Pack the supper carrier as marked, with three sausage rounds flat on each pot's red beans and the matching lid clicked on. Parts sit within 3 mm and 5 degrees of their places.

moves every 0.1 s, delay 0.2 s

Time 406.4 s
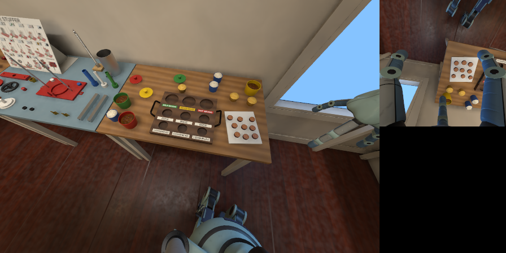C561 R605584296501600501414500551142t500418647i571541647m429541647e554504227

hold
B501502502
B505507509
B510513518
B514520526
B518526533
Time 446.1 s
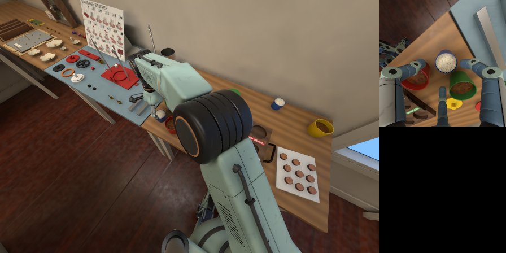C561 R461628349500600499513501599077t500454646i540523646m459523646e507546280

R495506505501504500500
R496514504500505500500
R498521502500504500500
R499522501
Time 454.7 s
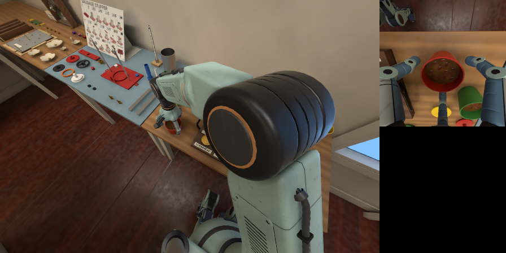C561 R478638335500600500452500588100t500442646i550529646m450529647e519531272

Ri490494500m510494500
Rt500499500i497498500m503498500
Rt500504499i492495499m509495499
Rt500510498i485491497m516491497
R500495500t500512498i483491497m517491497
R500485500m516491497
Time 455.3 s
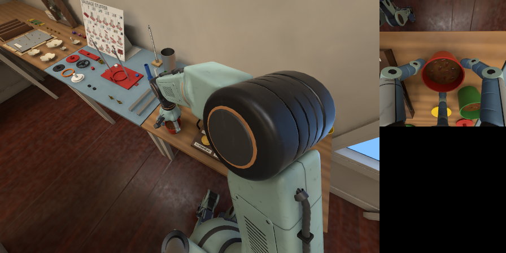C561 R478638335500600501452500588080t500453646i541524646m458524647e519531272

R503473500i484492497
R507462499
R518462498
R533470498
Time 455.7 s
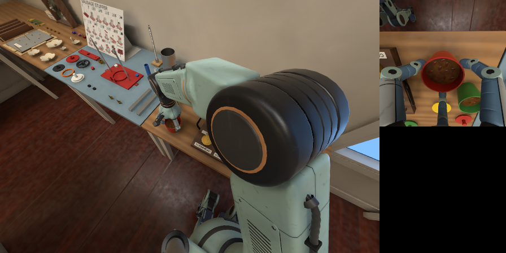C561 R478632335500600501452500588077t500453646i540523646m459523646e520529270

R545481497
R550490496
R552495496499500500500
R552497496
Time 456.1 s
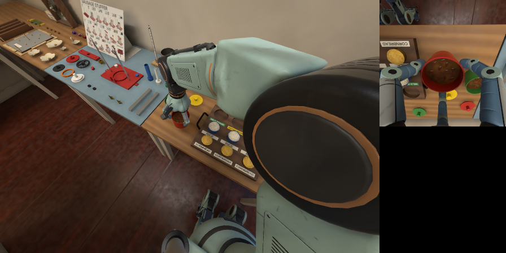C561 R494619333500600501452499588077t500453646i540523646m459523646e532519262

R552499497500500500500
R552500496
R552499496
R551499497
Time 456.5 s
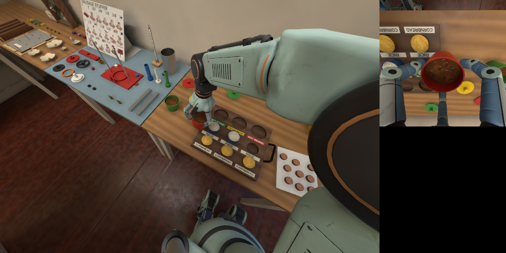C561 R514618332499600500452499588077t500453646i540523646m459523646e539516258

R550500496
R551499496
R552499496
R552499496
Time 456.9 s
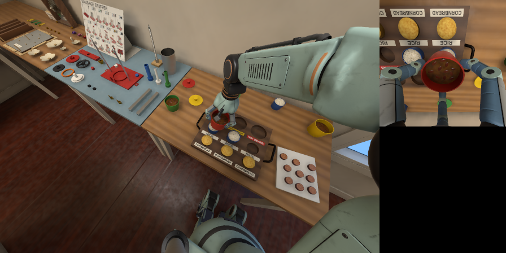C561 R536618330499600501452499588077t500453646i540523646m459523646e547514254

R551500496
R551500496
R552501497
R550504497m515490497
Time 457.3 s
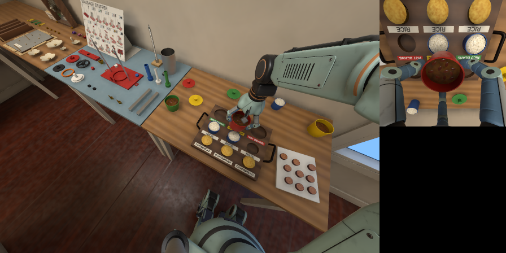C561 R562618328499600500452499588077t500453646i540523646m459523646e555513252

R546508497499500500500
R539513497
R527516498
R514515499
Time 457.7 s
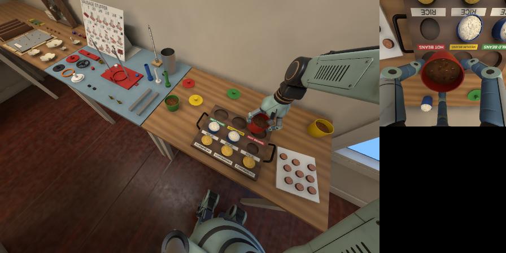C561 R581620327499600500452500588077t500453646i540523646m458523646e560515254

R505510499
R501504499
hold
hold
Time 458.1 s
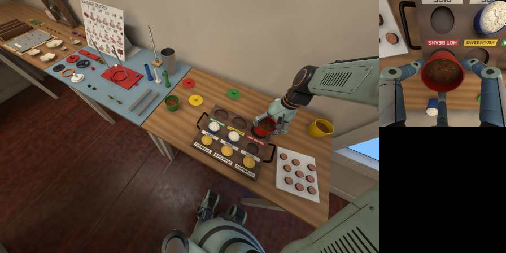C561 R589626326499600499452500588077t500453646i540523646m458522646e564518257

R500507501501500499500i486491497m516492497
R500515502
R500519502
R500518501
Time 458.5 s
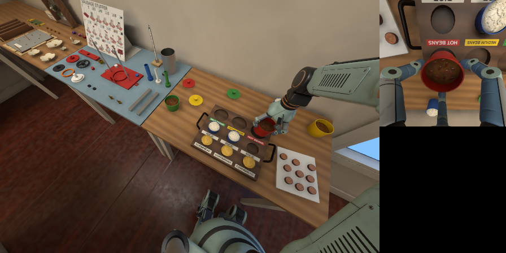C561 R589628326500600500452500588077t500453646i540523646m458523646e564518257

R500513500
R500508499
hold
hold
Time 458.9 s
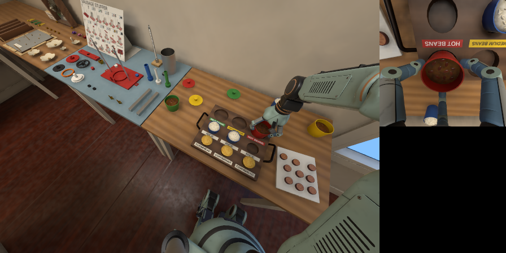C561 R589635326500600500452500588077t500453646i540522646m458523646e565521261

R500500500
hold
R500501500t500509499i489494498m511493498
Rt500503500i496498500m504498500
R501501500t500499500i501500500m499501500
Rt500497500i503501500m497502500
Rt500495500i504502500m496502500
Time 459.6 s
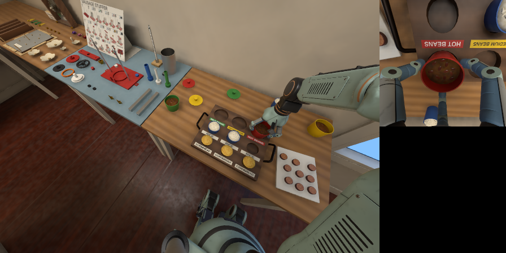C561 R589636326500600500452500588079t500453646i541523646m458523646e565521261

R500501500t500488500i510506500m490506500
R500499500t500491500i508506500m493504500
R500490500i505504500m496503500
R502480500
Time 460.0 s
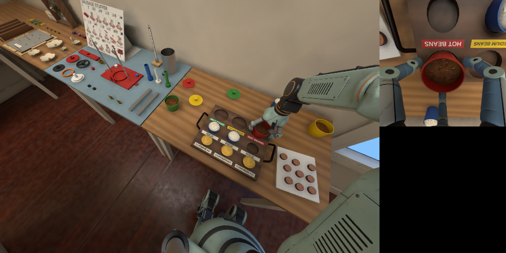C561 R589636326500600500452500588099t500442646i550528647m450528647e565521261

R515475501
R531477501
R544485502
R552492503
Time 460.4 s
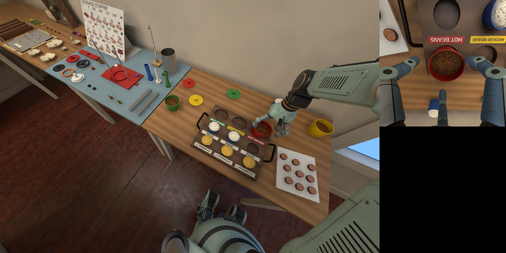C561 R594628327500600500452500588101t500441646i551529647m450529647e565519259

R556497503
R555500502501500499500
R555501502
R555500502
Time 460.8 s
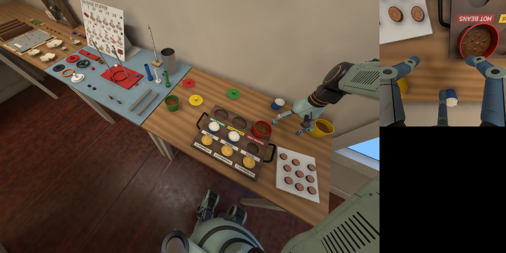C561 R616625327500600500452500588101t500441646i551529647m450529647e573524260

R555500503
R554501503
R554502503
R554502502501500499500
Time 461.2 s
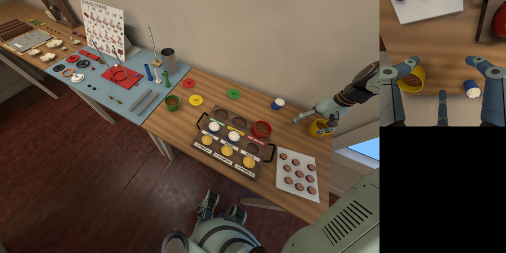C561 R640625328500600501452499588101t500441646i551529647m450529647e585533264

R550504502
R541506502
R527508502
R515508501
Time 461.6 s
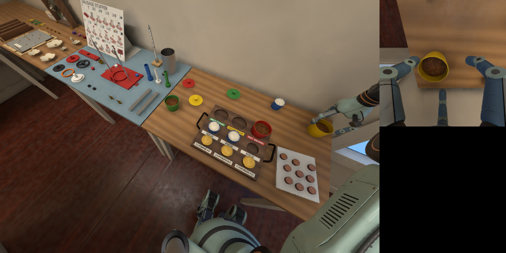C561 R662626329501600501452499588101t500441646i551529647m450529647e599550268

R507505501
hold
hold
hold
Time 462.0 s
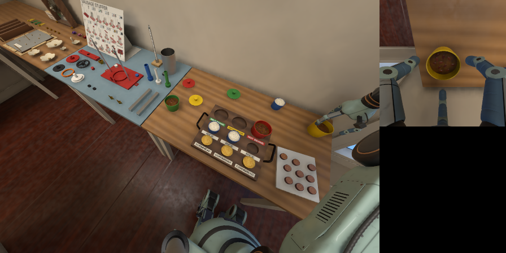C561 R668629329501600501452499588101t500441646i551529647m450529647e604560269

R498506500
R497513499
R498517499
R500518500
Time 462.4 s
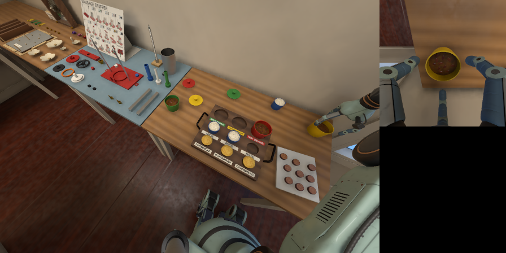C561 R668631329501600502452499588101t500441646i551529647m450529647e604560269

R500515500
R500509500
R500504500
hold
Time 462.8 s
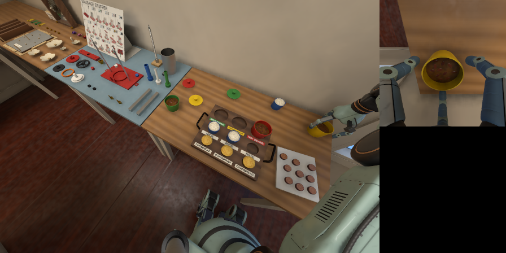C561 R668637329501600502452499588101t500441646i551529647m450529647e604561269

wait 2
Rt500514500i489494500m510494500
hold
Rt500512500i490494500m510494500
Rt500501500i497498500m504498500
